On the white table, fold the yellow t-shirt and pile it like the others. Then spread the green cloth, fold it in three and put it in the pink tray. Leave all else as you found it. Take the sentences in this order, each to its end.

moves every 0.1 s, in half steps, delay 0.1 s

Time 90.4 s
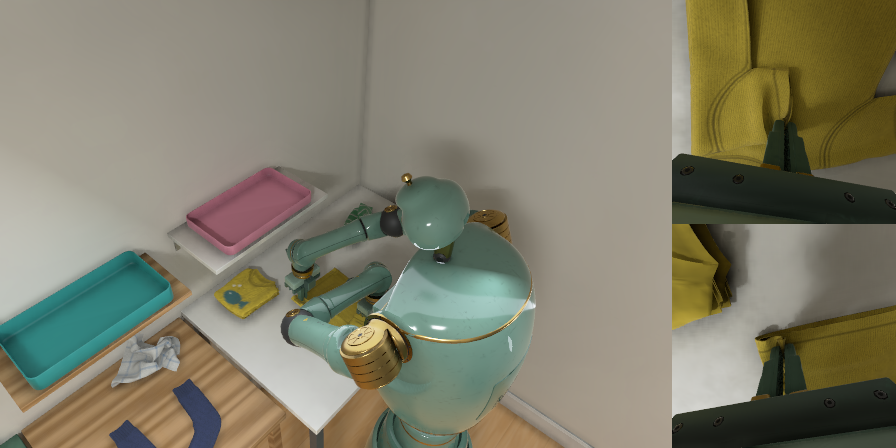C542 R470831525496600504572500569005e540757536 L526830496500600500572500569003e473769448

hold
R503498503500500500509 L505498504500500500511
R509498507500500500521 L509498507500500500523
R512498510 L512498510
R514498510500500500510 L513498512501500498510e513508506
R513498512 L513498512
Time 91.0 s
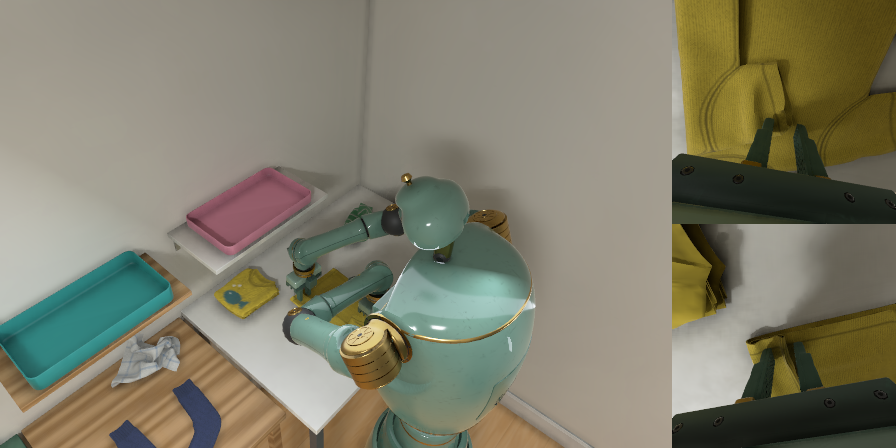C542 R471831526496600504572500570026e542757538 L527830498500600500572500570026e474769449

R515500515500500500508 L513500512502500501508
R515498515 L515498513
R516500515 L515500513
R513500512 L513498512
R512500510 L512498510
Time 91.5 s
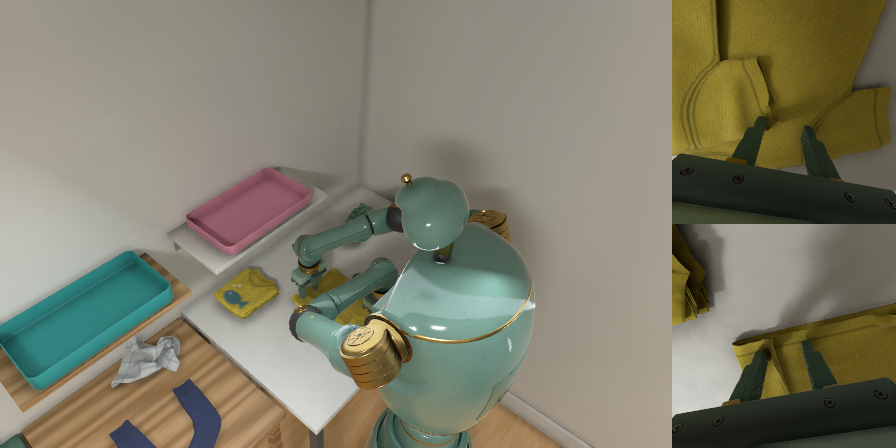C542 R475831530496600504572500570044e546758542 L530830501500600500572500570044e478770452

R510498509 L508500509
R512498510 L509500507
R512500510 L509498507
R510498509 L510498507
R507490506 L509490507
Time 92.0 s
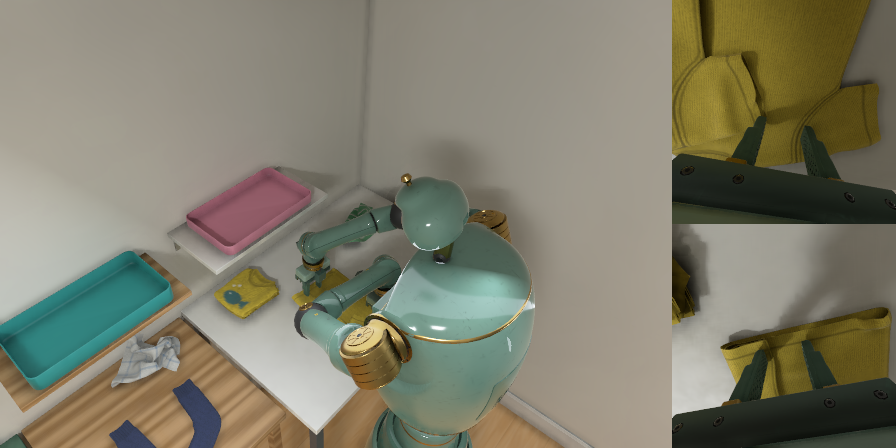C542 R478831533496600504572500569044e549758544 L533830504500600500572500570044e481770454

R507478504 L507480504
R509468498 L507468498
R508464494 L509464492
R506476495 L506476495
R503492497 L503492497
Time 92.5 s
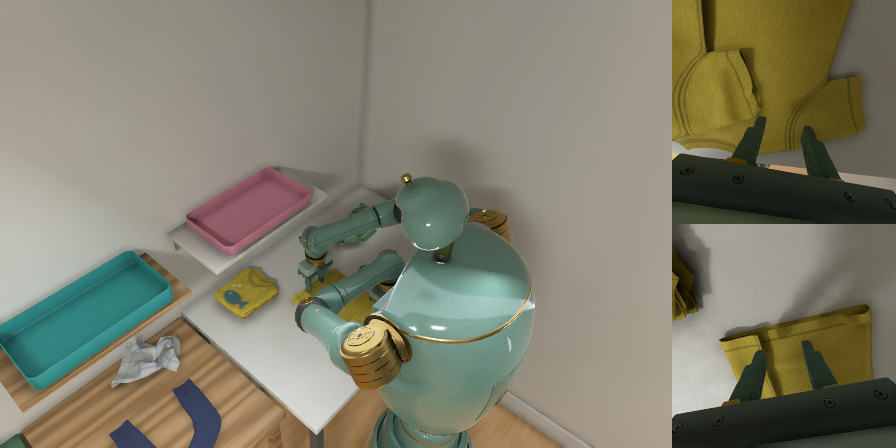C542 R480825534496600504572500569044e551755547 L535824504500600501572499569044e481766456

hold
hold
hold
B500493500
B499481500
B499469500
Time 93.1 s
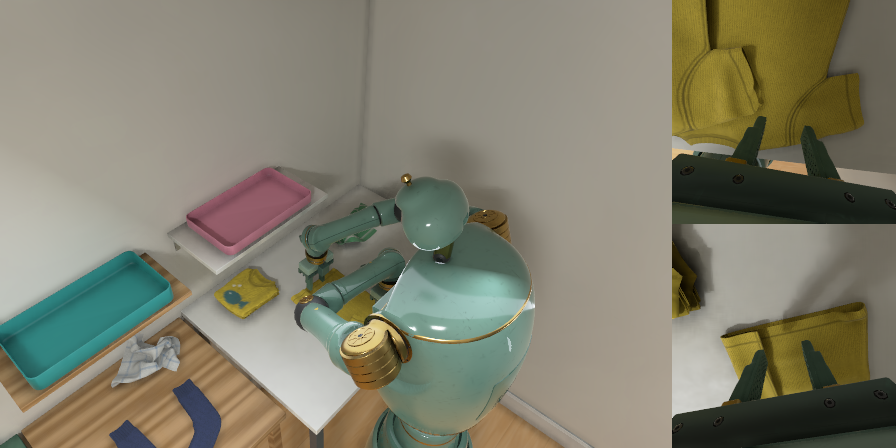C542 R481824534496600505572500569044e552754549 L536823504500600501572499570044e482766457

B499461500
B498458500
B498460500
B499467500
B499478500
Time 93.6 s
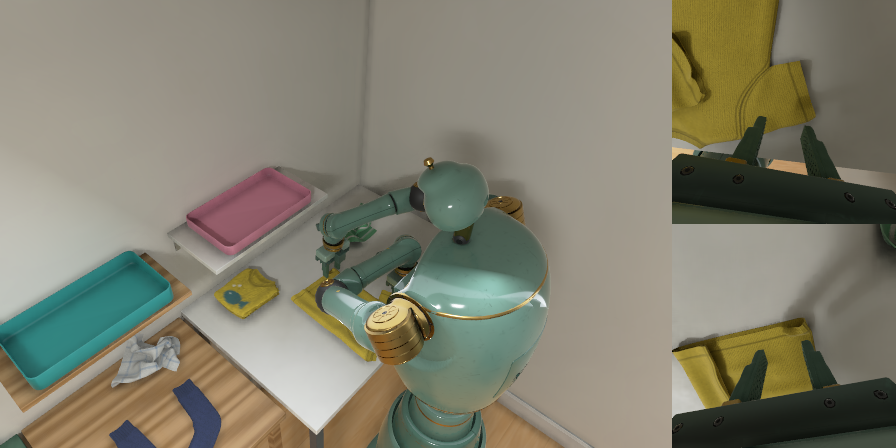C542 R495824549496600504572500569044e566754563 L550823519500600501572500570044e496766472

hold
L497498497
hold
hold
hold
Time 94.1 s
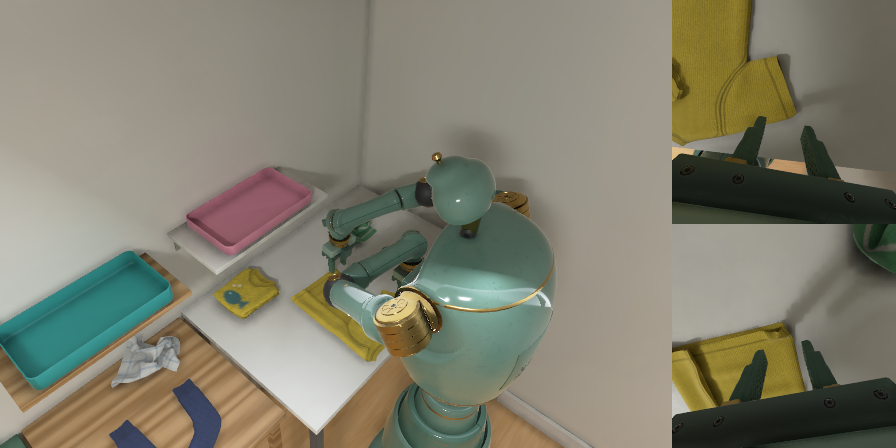C542 R498824552496600504572500570044e570754567 L554823523500600501572499570044e499766476

hold
hold
hold
hold
R500506500499500502497 L499508502499500502496
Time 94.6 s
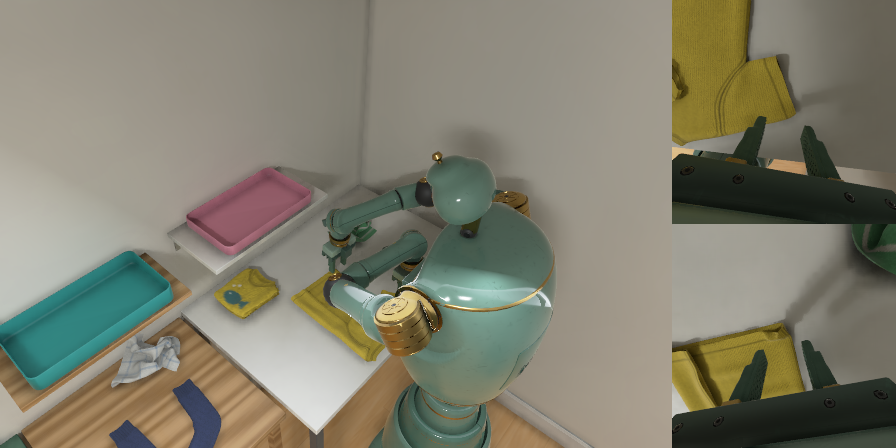C542 R499824552496600504572500569044e570754567 L554823523500600501572499570044e499766476

R498514499497500503493 L498516501497500503493
R498516499 L499518502
R498516501497500503497 L499518504498500501496
R496516499 L499518504497500503500
R498516499497500503496 L499518504497500503497
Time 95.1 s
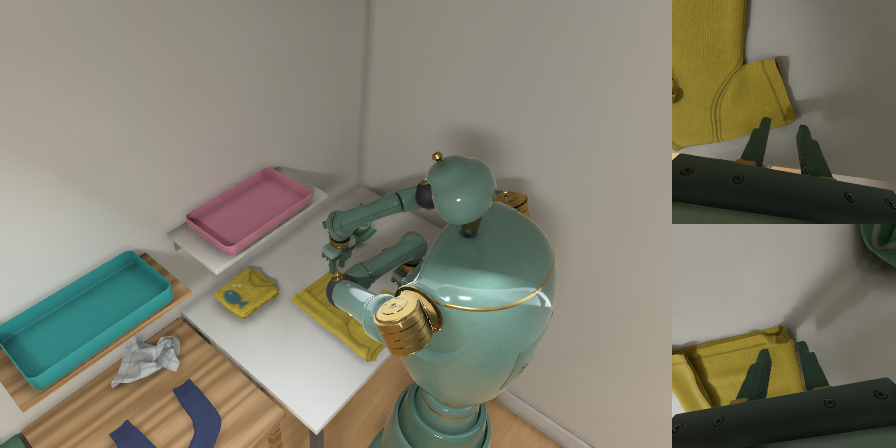C542 R498827552494600503572502569033e570756566 L553826524499600499572502569033e501767476

R498514499497500503500 L497518503497500503500
R498514501 L498516501
R498508499499500502500 L500510500499500502500
L500502500
hold
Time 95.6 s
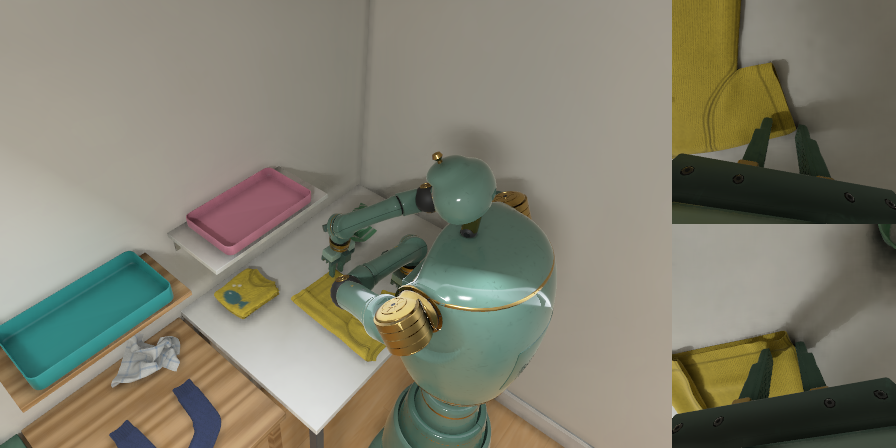C542 R497831553492600500572506569030e571759565 L553831525496600496572506569030e504768476

hold
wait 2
R500500500
R500502500 L501502498
R501504498 L501504498
R501504498 L500506500
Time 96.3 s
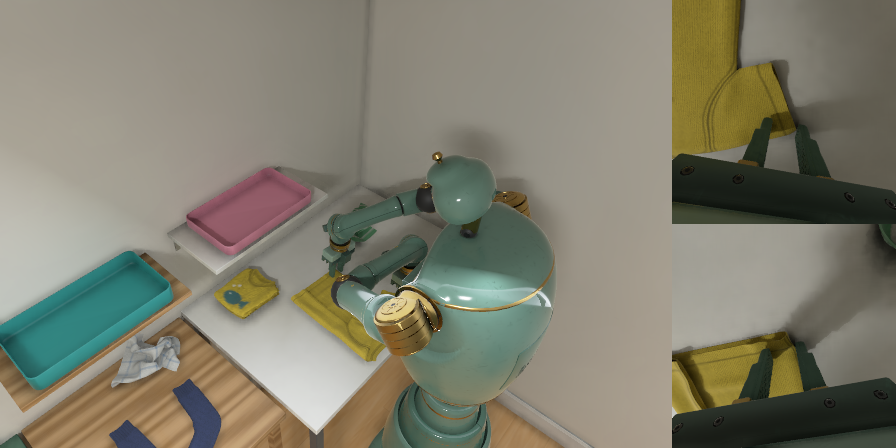C542 R497831553492600500572506569030e571759565 L553832525496600496572506569030e504768476

R500504500 L500504500
R500504500 L500504500
R500504500 L501504498
R500506500 L501504498
R500504500 L500506500
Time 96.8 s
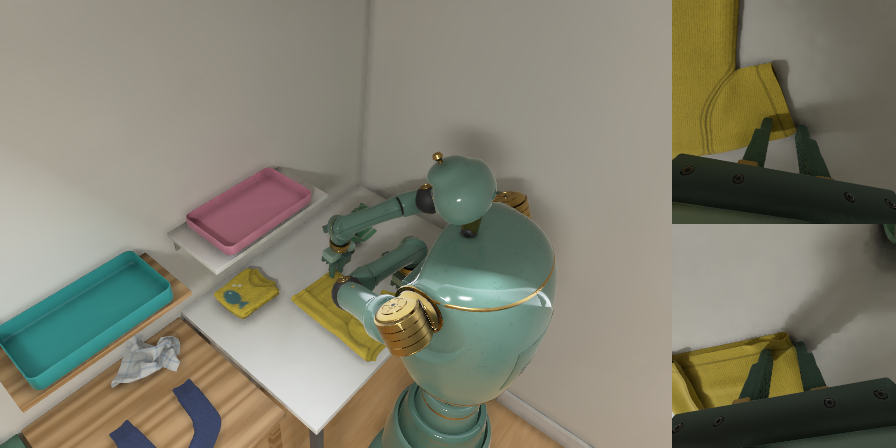C542 R497832553492600500572506569030e571759565 L553833525496600496572506569030e505769476

hold
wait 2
R498504499499500502497 L499504498498500499497
hold
R499504498498500501494 L497504497498500501496
R497504495 L495502494
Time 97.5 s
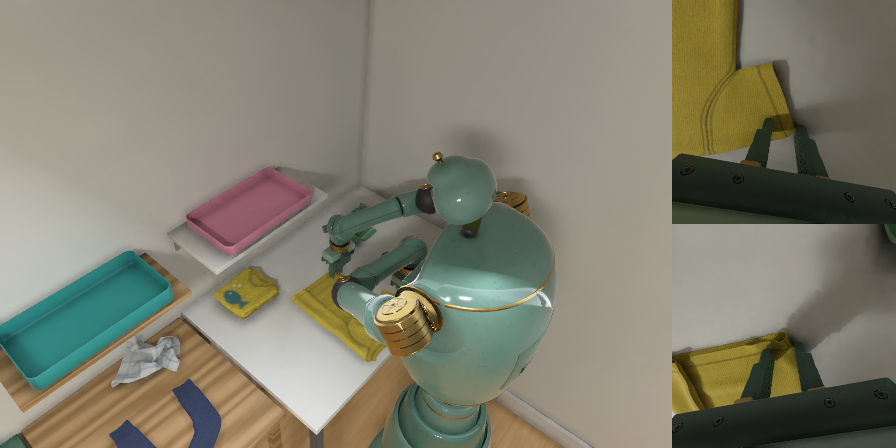C542 R497832553491600500572506570027e571759565 L553833525496600496572506569027e505769476

R497502495498500501496 L495504496499500502496
R497504495 L495504496499500502500
R497504497499500502497 L495502496497500503496
R497502497 L495504496
R497502497499500502496 L497504497499500502497
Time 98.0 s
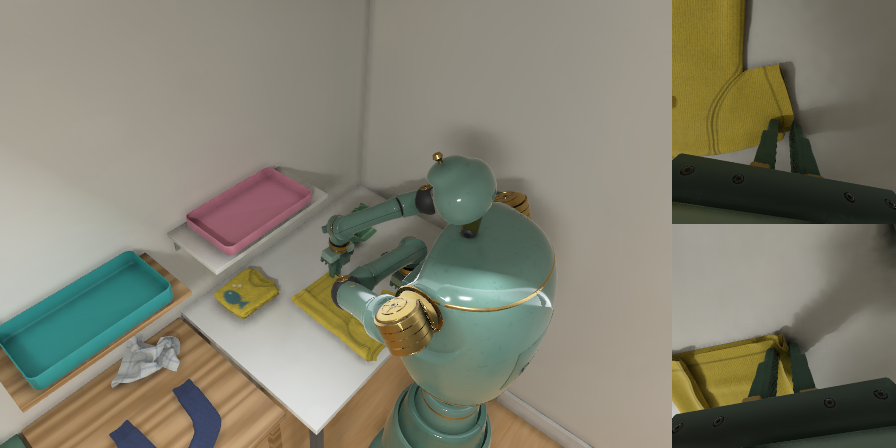C542 R496832552490600499572508569016e570760564 L552833524494600494572508569015e504769476

R497504497 L495502494
R497504495498500501494 L495502494498500501494
R497502495498498501494 L495504494498500501494
R499502498 L497504497498500501495
R499504498499500502500
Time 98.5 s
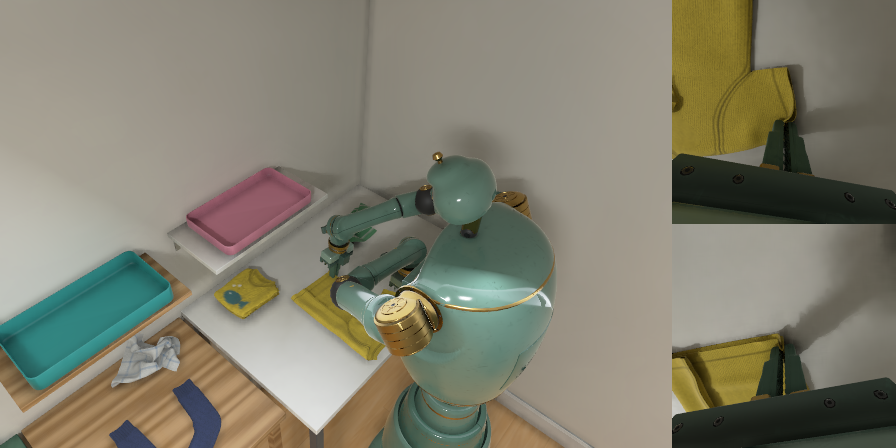C542 R495832551489599497571510570005e570760564 L551833523493600494572509569002e504768476

hold
hold
R501500498 L499500498
R501496498 L499494498
R499494498 L493480494
R497490497502500501500 L489466488502500501500
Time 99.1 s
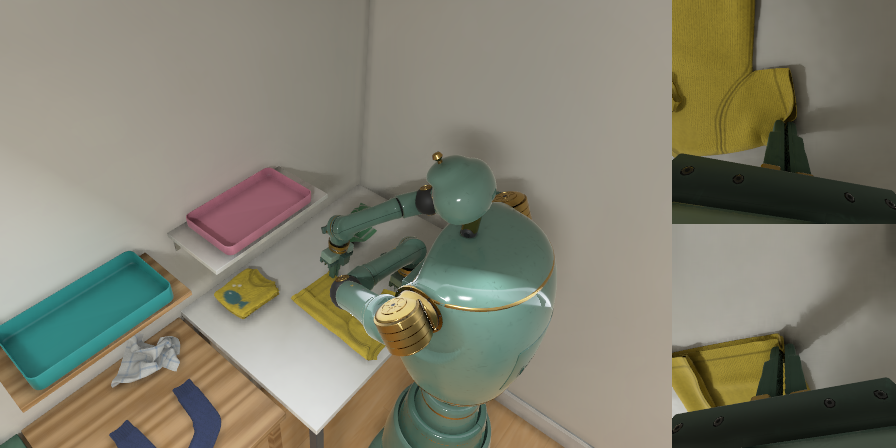C542 R495832551489599497571510570005e571760564 L550832523493600493572510569002e504768476

R497488497504500501500 L485460485
R497490497 L484460483501500498500
R497490497502500499500 L484462483
R495490494502500499500 L482464482
R496492493 L479466479500500500500
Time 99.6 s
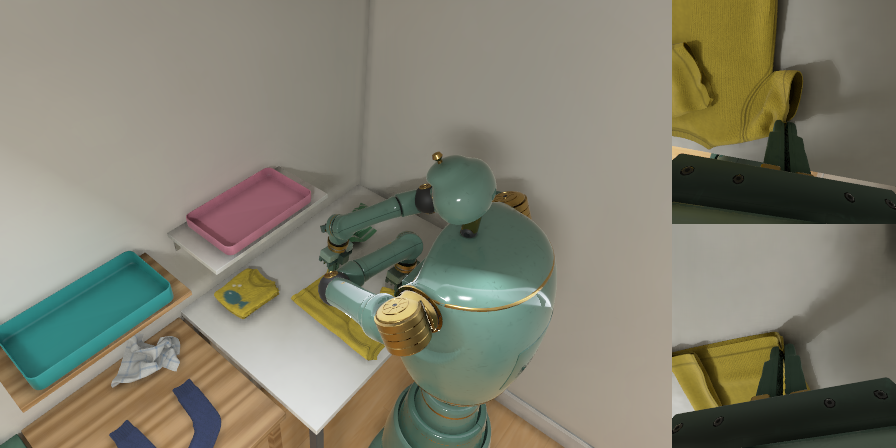C542 R494830550488599499571509570005e570759564 L547822519494600495572508569002e495763475

R496492493504500501500 L479468477501500498500
R495492494 L478470477
R493492494502500501500 L478472477
R493494494502502501500 L476476476500500500500
R495494494 L476480474501500498500e469492479
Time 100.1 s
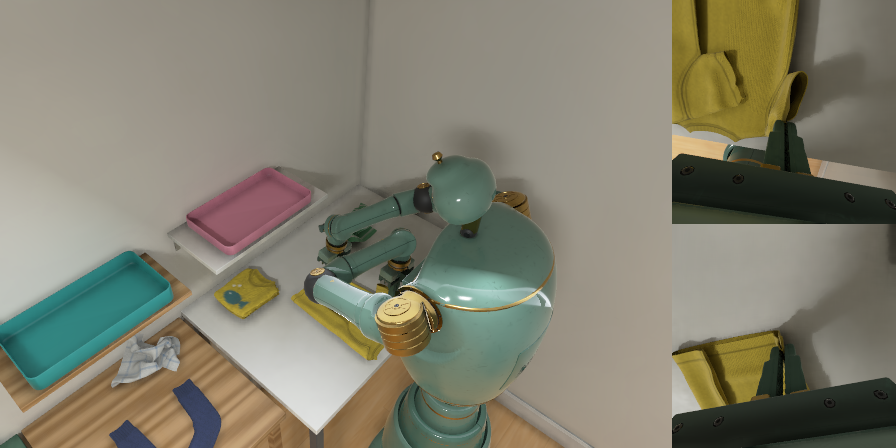C542 R493828548488599502571507570005e568758564 L541814513495600495572507569002e486757472

R495494494504500499500 L474482474e470496475
R493496494 L474486474
R494496492502500501500 L472490473500500500500
R494498492502500501500 L472494473
R493498494 L474496474501500498500
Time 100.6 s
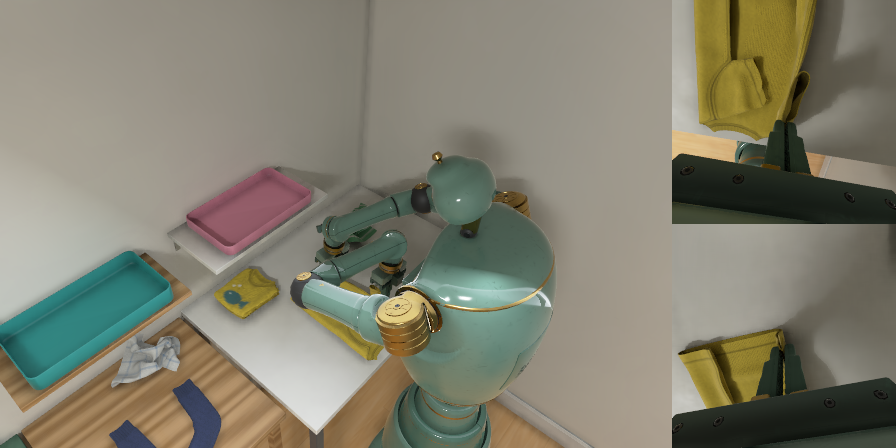C542 R491827547488599504571505570005e566757562 L534810507496600496572506569002e478755466

R495500494501500498500 L474500474
R496500493 L472506473
R494500492501500498500 L472508473502500499500e480514461
R493502494501500496500 L476512474e482518460
R493502494 L476516474e484514460
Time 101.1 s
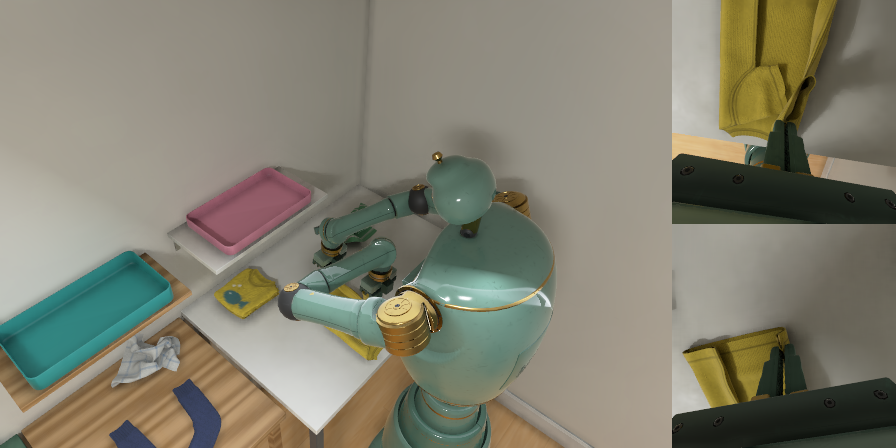C542 R489827545489599505571504570005e563757561 L526810499497600497572504569002e471756456

R495502494499500498500 L476518474500500500500e486514461
R495504494 L476522476
R495506494501500498500 L478524477
R496506493501500498500 L478526477501500498500
R497506495501502498500 L479528479502500499500
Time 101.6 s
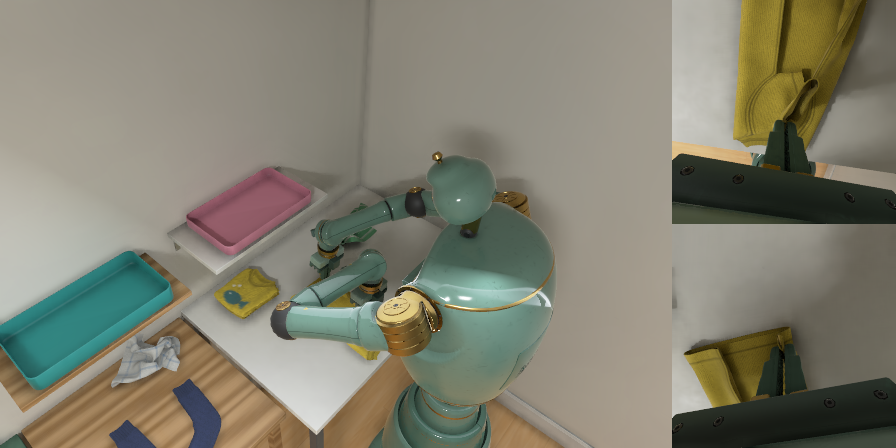C542 R488828544492600505572502570005e561757558 L519816493498600498572503570002e467760445

R497506495501502498500 L483532480
R495506494499500498500 L484532483
R495508494499500498500 L484534483
R497508497501500498500 L484536485502500499500
R499506498501500498500 L487532488
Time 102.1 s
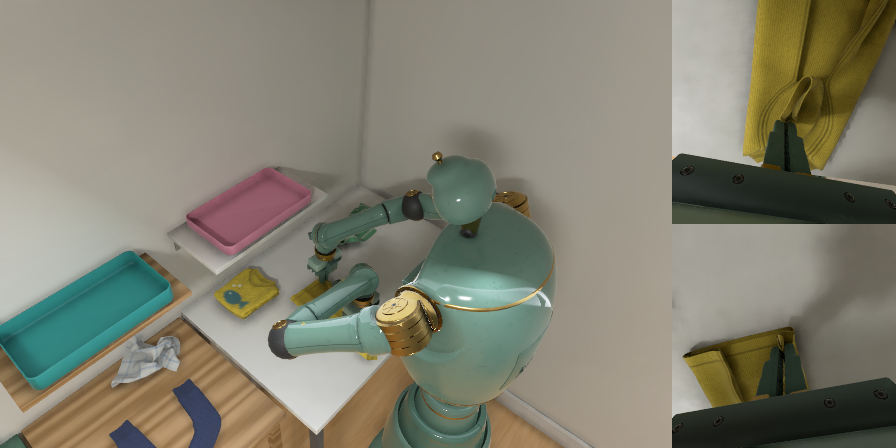C542 R486830542494600504572501569005e558758555 L514824487499600499572502570002e466765435

R499504498501500498500 L492520491
hold
R502500501
hold
R500500500500500500509 L501498498500500500515
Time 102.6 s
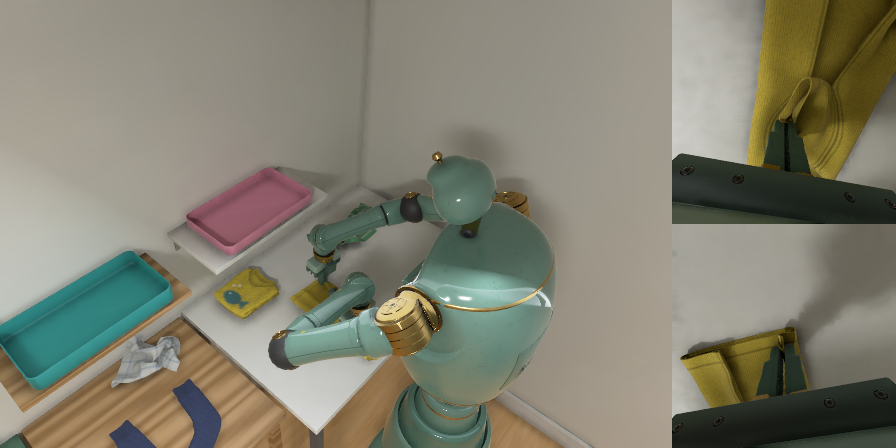C542 R486831542496600505572500569005e557758553 L512829486500600500572500570002e467767431

R497500497 L497498497500500500512
R493498494500500500520 L493498494500500500513
R491496489 L490498491
R487496486500500500510 L489498488500500500510
R485498485 L489500487
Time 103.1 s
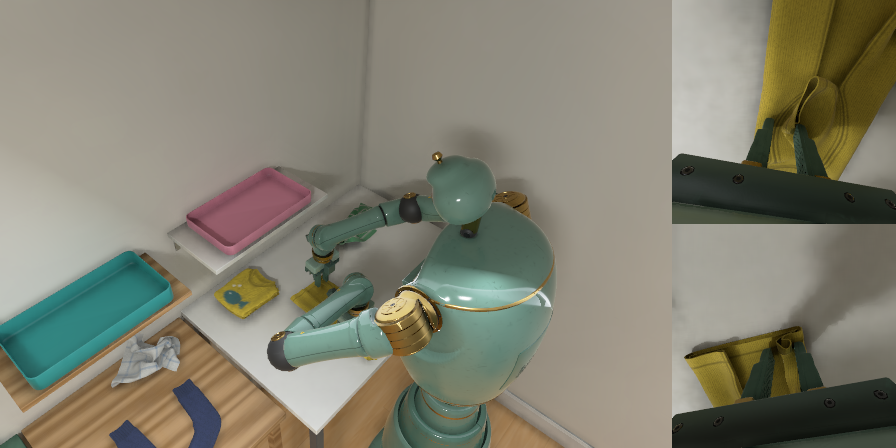C542 R485831541496600504572500569026e556758552 L511829485500600500572500570026e466767429

R485500485500500500508 L487500486500500500508
R484500483 L487500486
R484498483 L487498486
R485498485 L489498488
R489498488 L490500491
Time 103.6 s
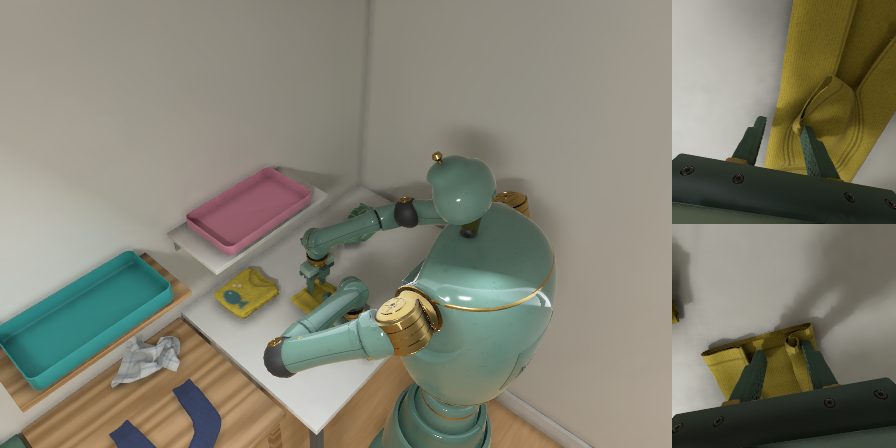C542 R481831537496600504572500569044e552758546 L508829481500600500572500570044e464766424

R491500489 L492500491
R489500488 L494500492
R489498488 L494500492
R491496489 L492498491
R492490491 L493490494
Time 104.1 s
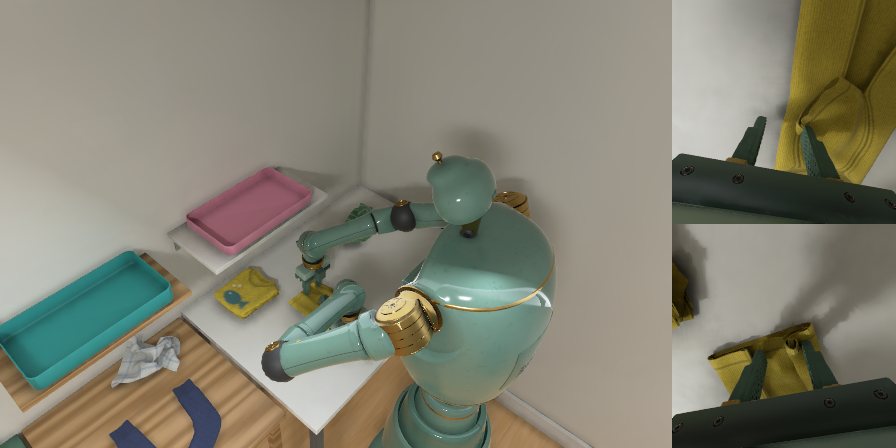C542 R477831533496600504572500569044e549757542 L505829479500600500572500570044e464765421

R493482494 L495480494
R502470494 L502470494
R509464492 L507464491e494488498
R507474496 L508474494
hold
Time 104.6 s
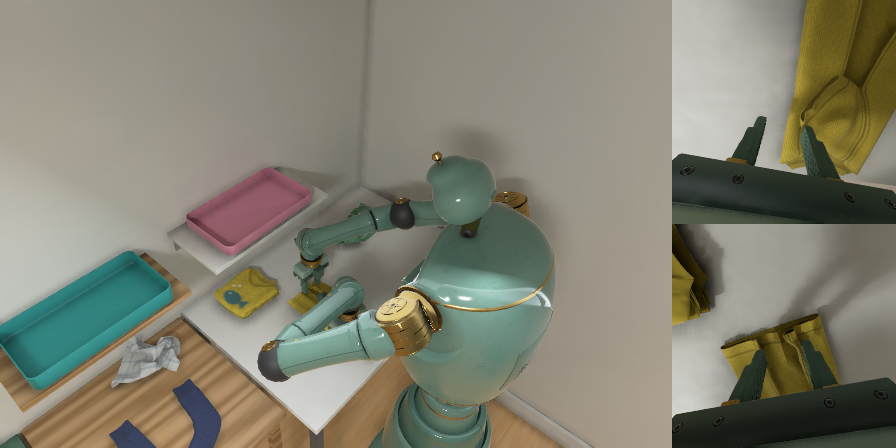C542 R477825532496600504572500569044e548755543 L505823477500600500572500570044e462762419

hold
hold
hold
R502498499 B496504500
B488512500
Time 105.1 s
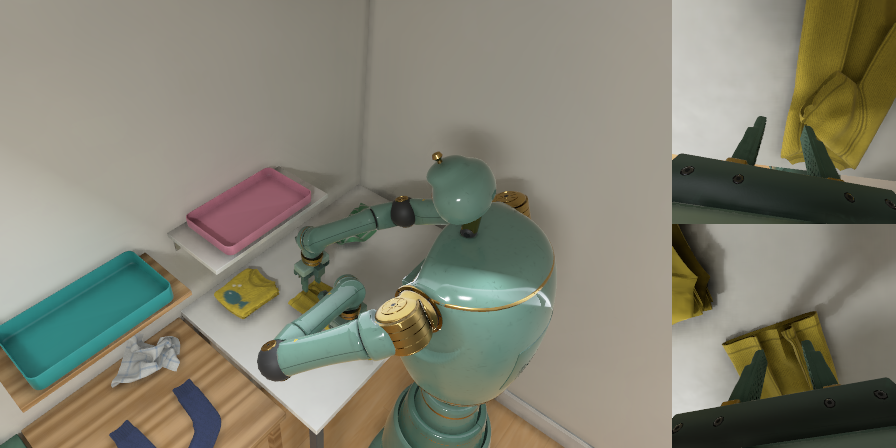C542 R477824531496600504572500569044e549755544 L505822477500600500572500570044e462761419

B481520500
B477524500
B476524500
B480521499
B487514499
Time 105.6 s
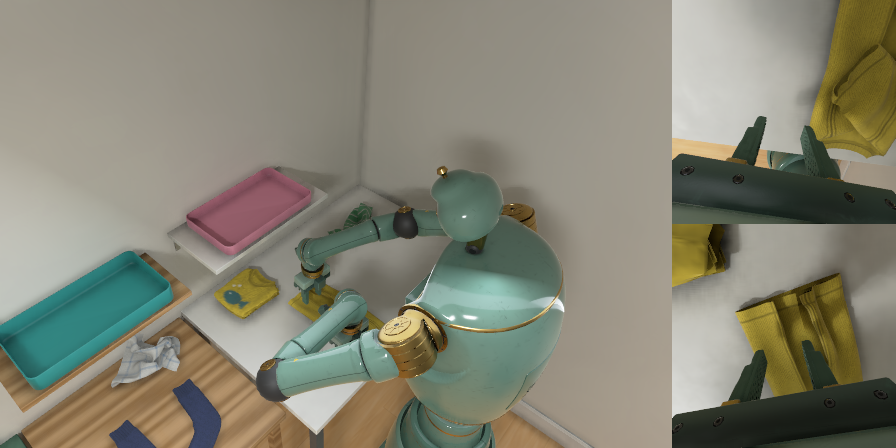C542 R478823517496600504572500569044e549755530 L506822462500600500572500570044e463761405

hold
hold
hold
hold
hold
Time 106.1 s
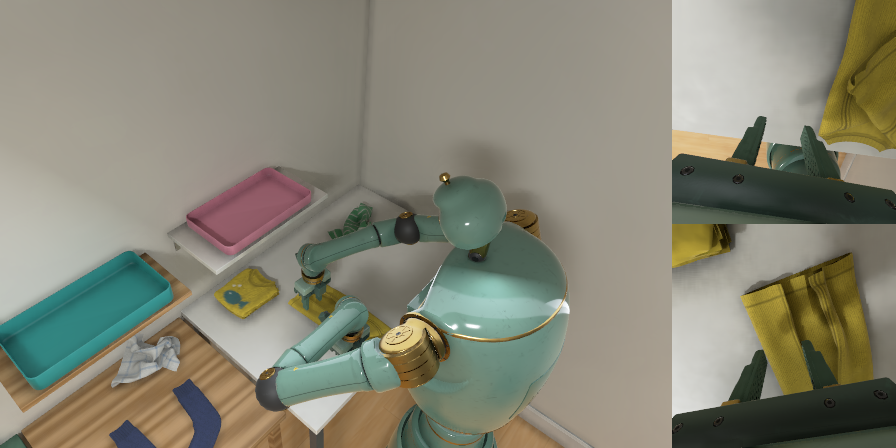C542 R478824513496600504572500569044e550755525 L506822458500600500572500569044e463761401

hold
hold
R521492500500488500500 L502494501500512500500
R540484499500474500497 L502490499500526500500
R548482501500470500500 L504488501500530500500
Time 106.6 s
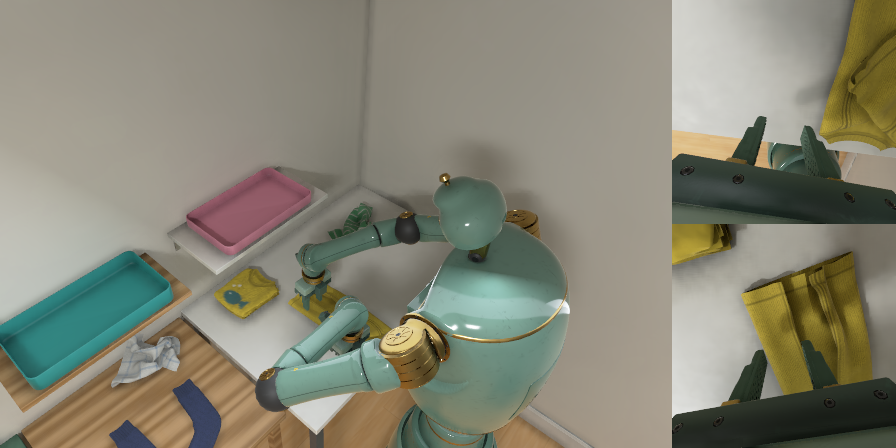C542 R480823512496600504570500572044e551755527 L506821458500600500574500567044e463761401

R548484501500470500500 L506490502500530500497
R549486497499470498500 L506492502500530500500
R549486495499468498500 L506492502500530500500
R547488495498468499500 L506492502500530500500
R545490494500470500500 L506492502500530500500
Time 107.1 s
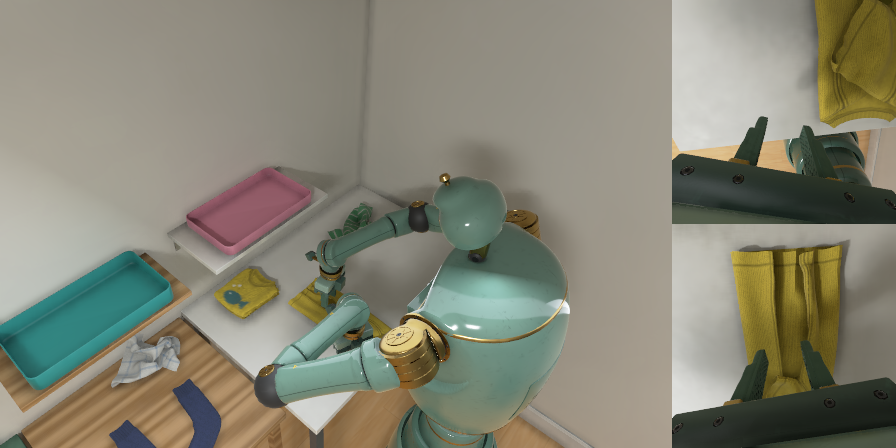C542 R492819512494600503547500588041e561755539 L507819458500600500590500543041e462760402

R546490492501470498500 L508494502500530500500
R545490490501470498497 L507496504500530500497
R545492488499470498500 L507496504500530500497
R543496487498470499500 L509496505500530500500
R542498485500470500500 L509498505500530500500
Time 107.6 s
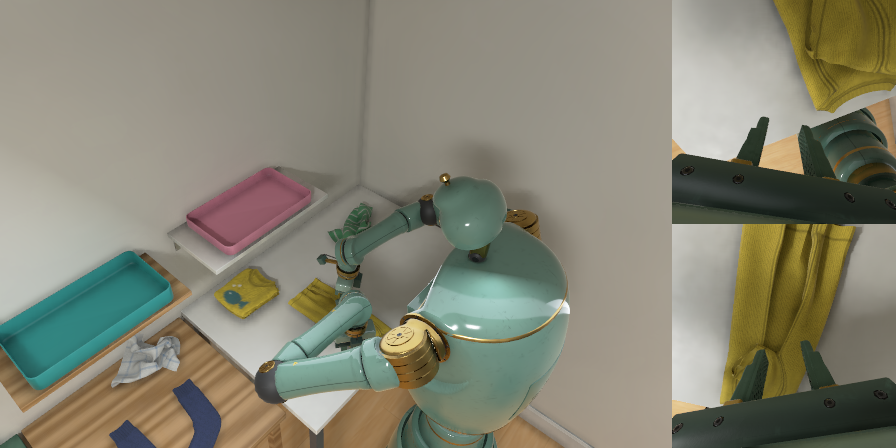C542 R504816510494600501520500598041e569755547 L509817459500600500599500516038e462760405

R540498484500470500500 L507498504500528500500
R538498482500470500500 L509500505502528501500
R539498480500468500500 L511500505504528499500
R540500478498468501500 L513500506504526499500e506516495
R540502478498468501497 L512500508504524499497e507514498
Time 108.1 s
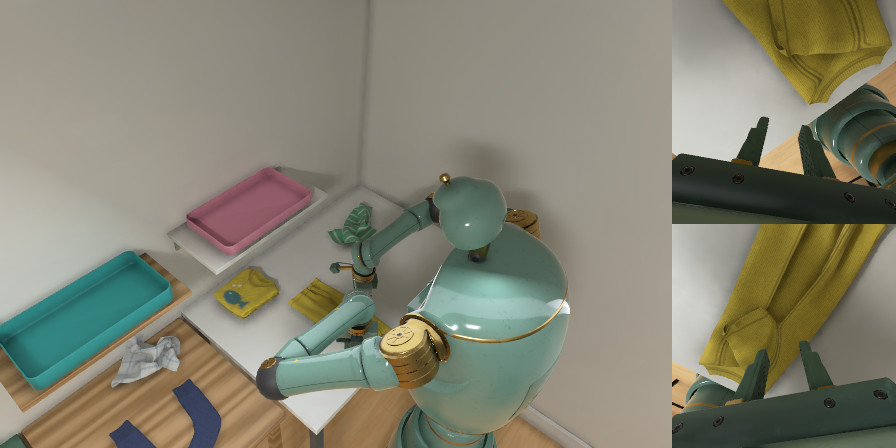C542 R514816506493600500494500600038e575756550 L511817461500600501600500491038e463760407

R540504476498468501500 L514502508505526497500
R540504476499468502500 L514504508505526497500
R540506476499470502500 L514504508505526497500
R538506476498470501500 L516504511504526499500
R539506474498468501500 L516506511506526500500
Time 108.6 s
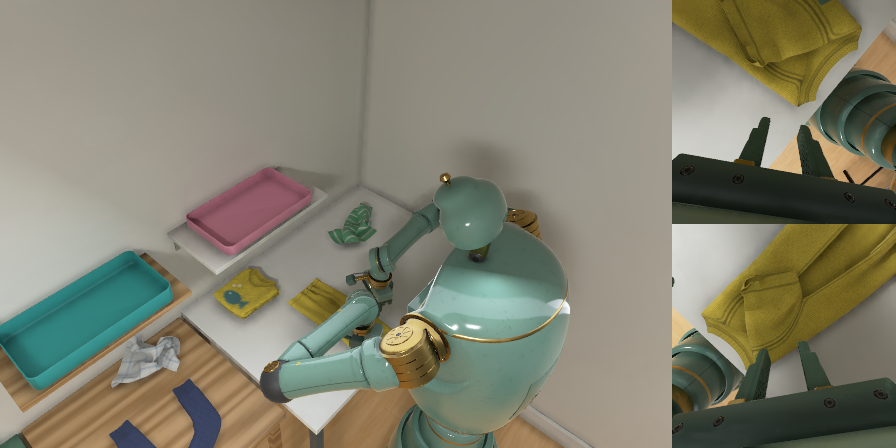C542 R525817500492600497464500593035e582758552 L514818463503600505594499467035e464764407

R541508472499468502497 L518506511507526498497
R540510470499468502500 L518506509505524497497
R540510470497468503500 L519508512504526499500
R540512470498468501500 L519508512504526499500
R535512471499472502500 L519508512505524497500
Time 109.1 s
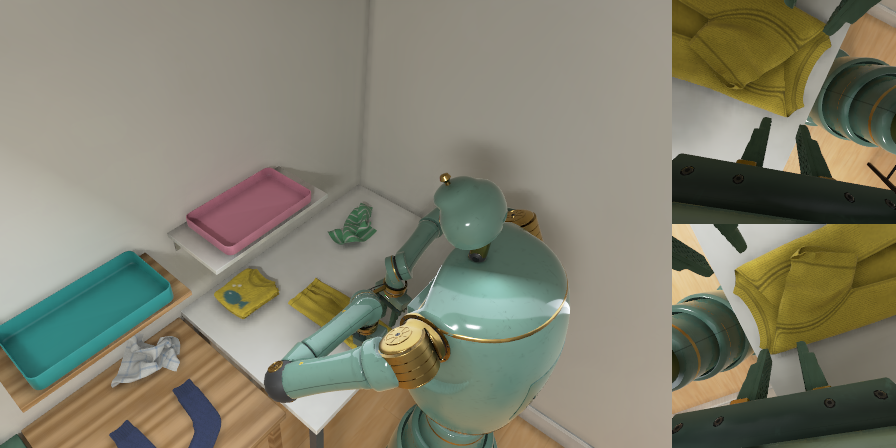C542 R537820491491599492435500576032e587762552 L519820466506599508582500442032e467767409

R521508479499482502500
R509502492 L504500501500504500500
L502498501500502500500
hold
hold
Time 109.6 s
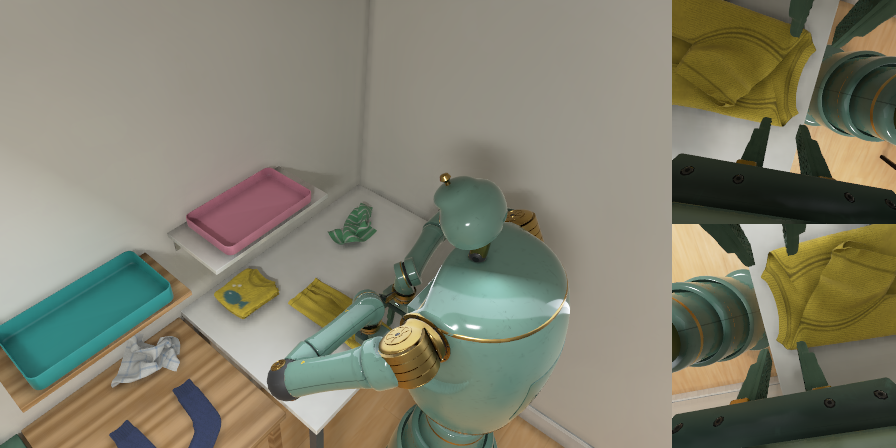C542 R542821487491599490425500567032e588764552 L522821468509599509574500433032e468768410

hold
hold
L501500498
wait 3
R501508498501500502500 L502506499501500502500
R499514498503500503500 L504514499505500504500
R501516498503500505500 L506516502505500504500
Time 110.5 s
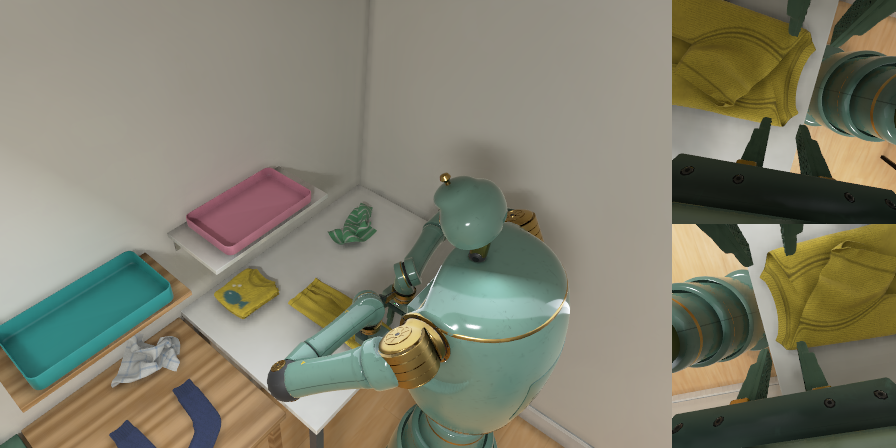C542 R541821487491599490426500567032e588765551 L522821468508599509574500433032e468768410

R501516498505500506500 L506516502505498504500
R501518498505500506500 L506516500505498506500
R501516498505498506497 L504516499505500506500
R501516498503498505497 L504516499505500504500
R500516500503500505500 L504516499505500504500
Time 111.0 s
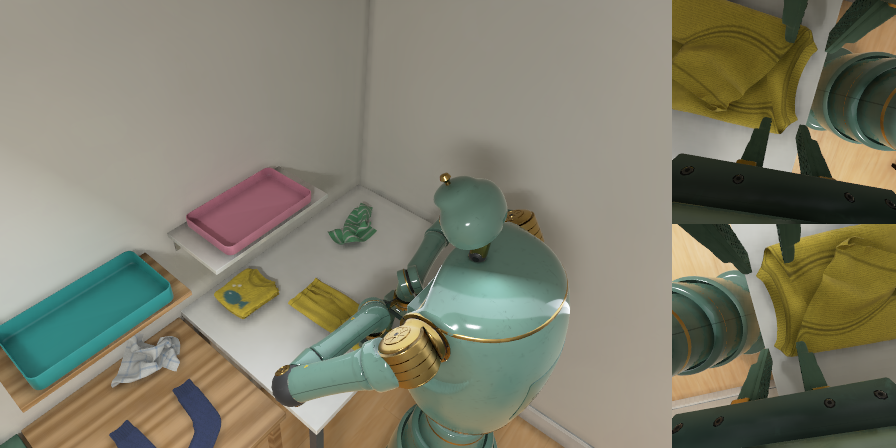C542 R541827487486599494425493566029e589768549 L523827468504599514575507434032e470772409

R500516500505500506500 L504516499505500506500
R501516498505500506500 L506516500505500506500
hold
R500502500 L500502500
hold
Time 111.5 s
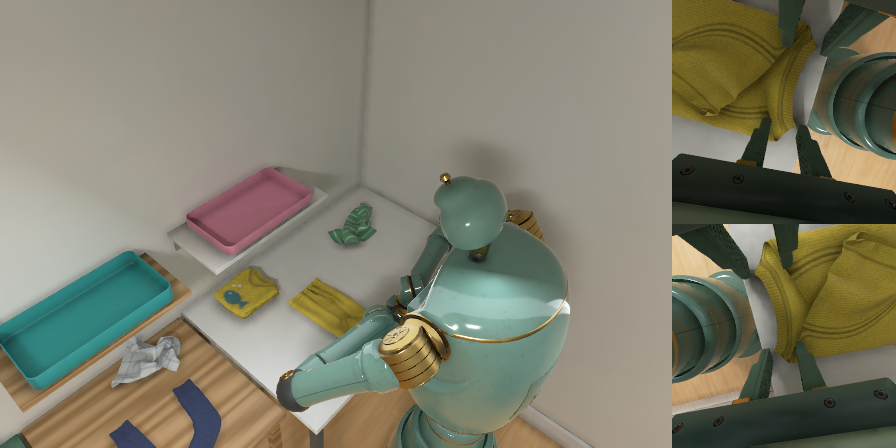C542 R541831487482598497426488566029e591771548 L525831468500598518574512434032e473775408

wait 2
R500500500 L502500501
R500502500 L502502501
L500504500
R501502498 L500504500
R501502498 L500504500
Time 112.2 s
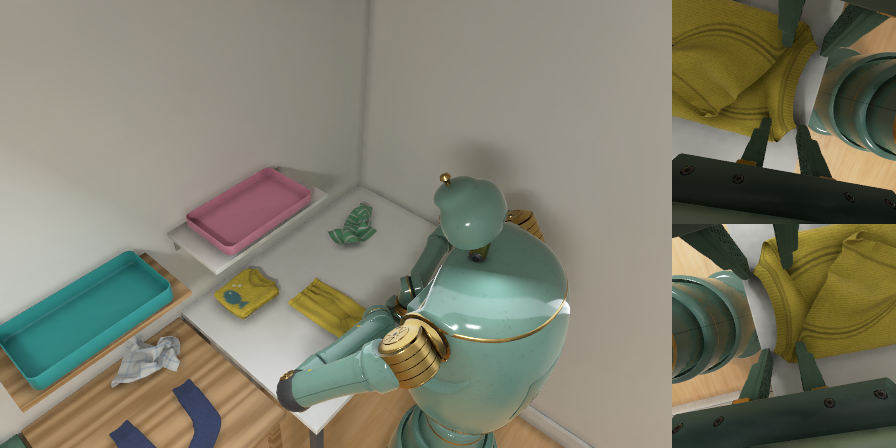C542 R541831487482598497426488566029e591771548 L524831468500598518574512434032e473775408

R500502500 L502504501
R500502500
L500502500500500500497
L500504500500500500508
R498502499
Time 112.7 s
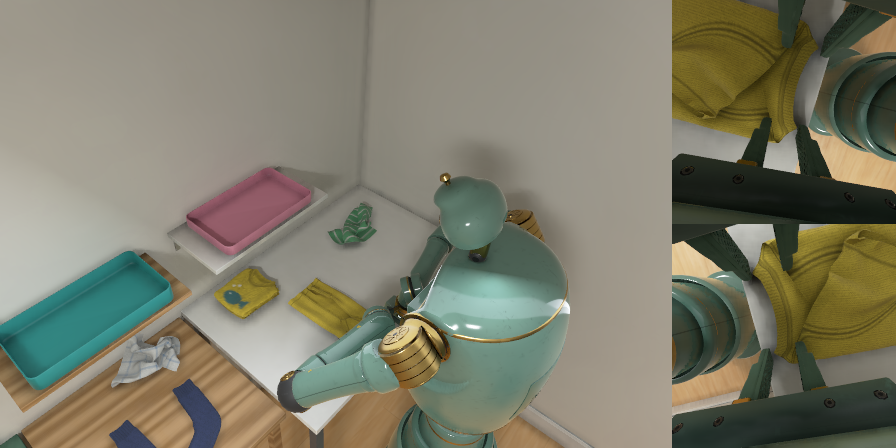C542 R541832487482598497426488566029e591771548 L524832468500598518574512434029e473776408

hold
R500500500
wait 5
R500502500
hold
R500502500
hold
hold
hold
hold
R500504500500500500497 L500504500502500501497
R498504501502500501500 L499504502
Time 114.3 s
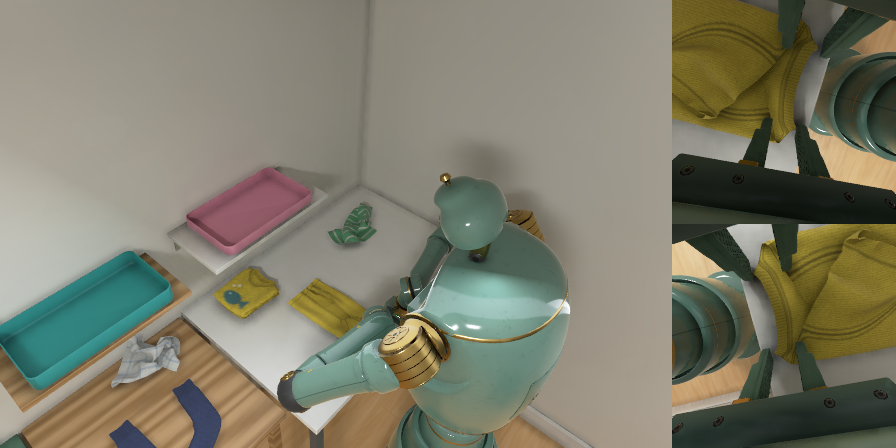C542 R541832487482598497426488566029e591771548 L524832468500598518574512434029e473776408

R497502503503502503495 L496504505503500503496
R494502505 L494504505
R497502503501500502496 L494502505503498503495
R494502505503500503500 L492502506503498505500
R497502503501500502497 L494502505503500503496
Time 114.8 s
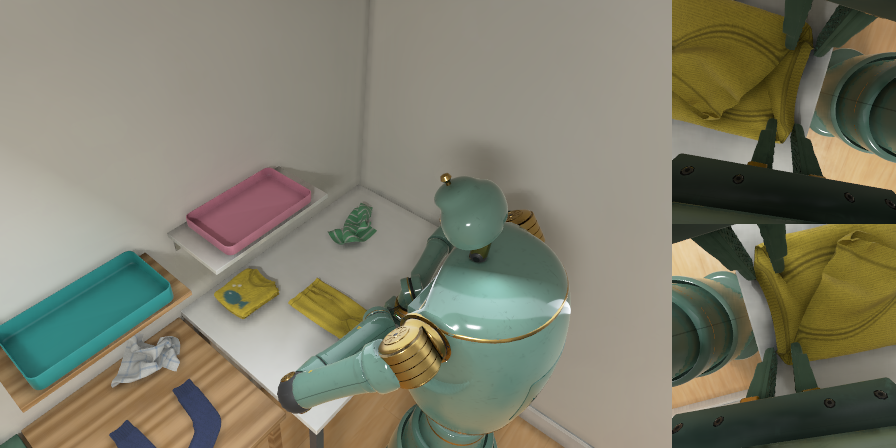C542 R540832487480598499426486566019e591772547 L524832469499598520574514434019e473776407

R494502505501500502500 L494502507503500503500
R497502503503500503495 L496502505503498503496
R495502503503502503500 L494502505503498503500
R497502503501502502494 L496502505503500503494
R494502505503500503494 L494502507505500506494
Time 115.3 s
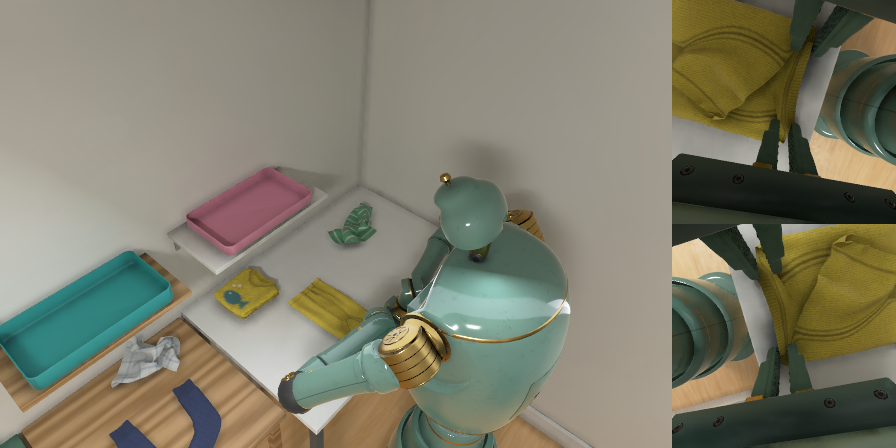C542 R539832488478598501427483566012e591772547 L523832470497598522575517435012e473776407

R497502503503500503500 L497500503503500503495
L498502501
hold
hold
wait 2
L500494500
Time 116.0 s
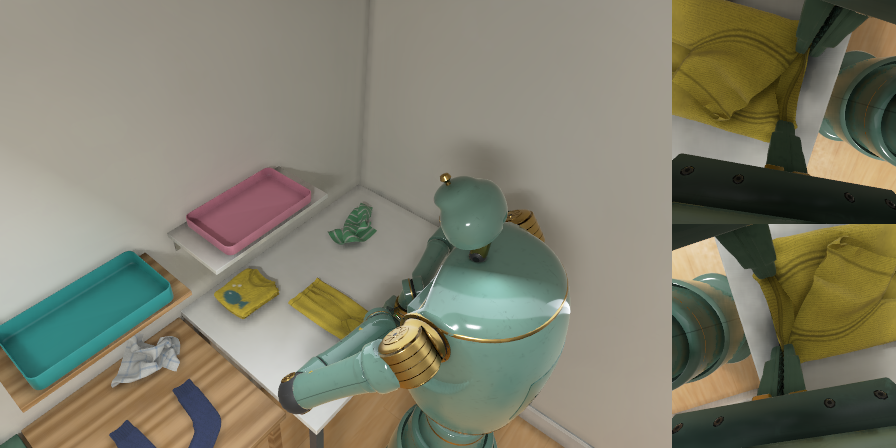C542 R538832488476597503427480566003e591772547 L522832471495597524574520436000e474776407

L501488498
L501486498
L500488500499500502514
L501492498493498502510
L504496493487498501506
